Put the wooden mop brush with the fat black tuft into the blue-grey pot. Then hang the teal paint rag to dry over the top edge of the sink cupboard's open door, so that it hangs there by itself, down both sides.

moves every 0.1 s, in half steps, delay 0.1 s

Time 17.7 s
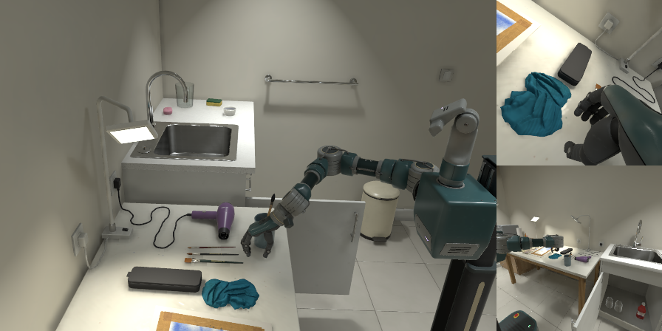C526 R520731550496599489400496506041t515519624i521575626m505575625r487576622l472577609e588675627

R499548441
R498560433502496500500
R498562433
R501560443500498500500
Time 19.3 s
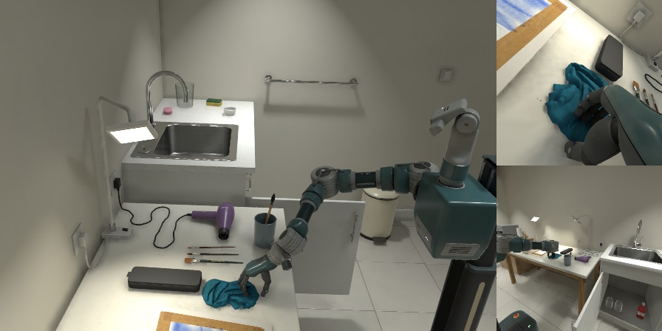C526 R519757531497599489400497503038t514519624i521572626m504572625r487573622l472575609e582689609

Rt501505500i500494500m500495500r500495500l501495500
Rt501505500i500494500m500495500r500495500l501495500
Rt501505500i500494500m500495500r500495500l500495500
Rt501506500i500494500m500495500r500495500l500495500
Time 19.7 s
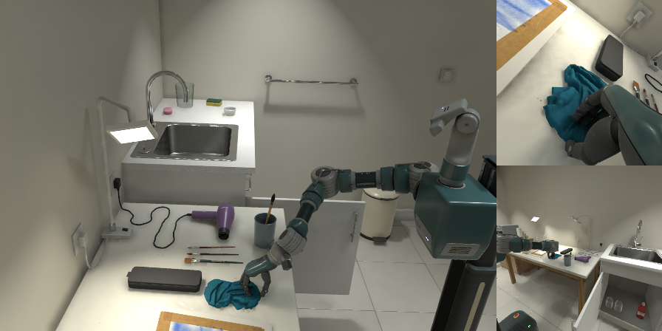C526 R519757531497599489400497503029t514521625i521565626m504566625r487567622l473568609e582689608

Rt501507500i500494500m500495500r500495500l500495500
Ri500494499m500495500r500495500l500495500
Rt500508499i500494499m500495500r500495500l500495500
Rt500508499i500494500m500495500r500495500l500495500
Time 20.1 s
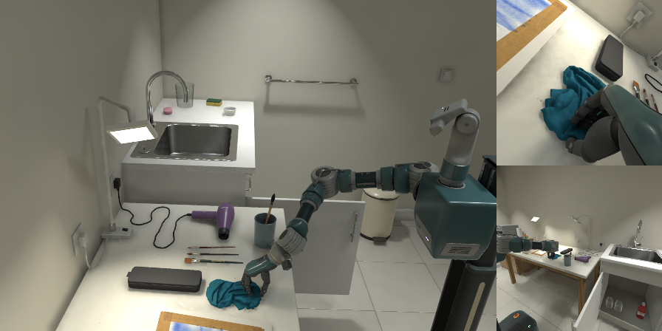C526 R519757531497599489400497503018t515525625i521557625m504560625r487561622l472562609e582689608

R502508500t500508499m500495500r500495500l500495500
Ri500495500m500496500r500494500l500495500
Rt500505500i500494499m500496500r500494500l500495500
Rt500505500i500494499m500496501r500494500l500495500
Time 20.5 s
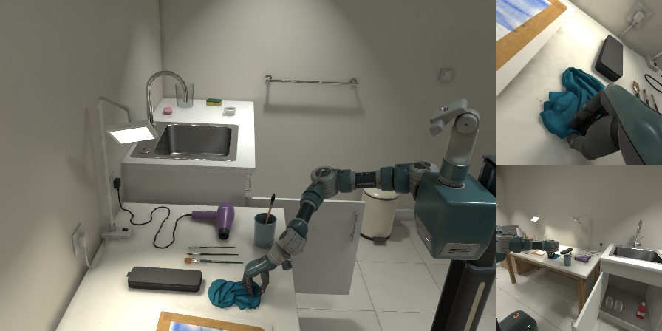C526 R519757531497599489400497503005t515532624i521552626m504553625r487554622l472556609e582689608

R502506500t500505500m500496501r500494500l500495500
Rt500506500m500496501l501496500
Rt500507500
Rt500508499m500498500
